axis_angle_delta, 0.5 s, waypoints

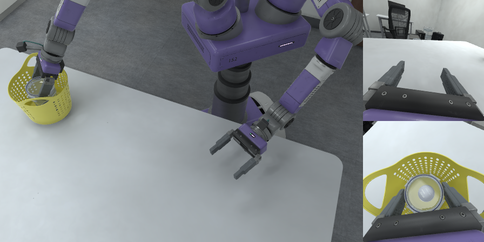R -18 -747 116, 3 -55 -83, -100 -5 0, 91. L 461 -290 88, 27 -94 -23, -96 -28 0, 94. Camera 879 -594 954, -56 22 -80, 37 93 0

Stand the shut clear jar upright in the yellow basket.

right position: 0.0 1.1 4.6; rotation: -0.34 0.00 0.94 0.2; gripper: 9.4
left position: 0.0 0.0 0.0; rotation: 0.36 -0.87 -0.32 0.2
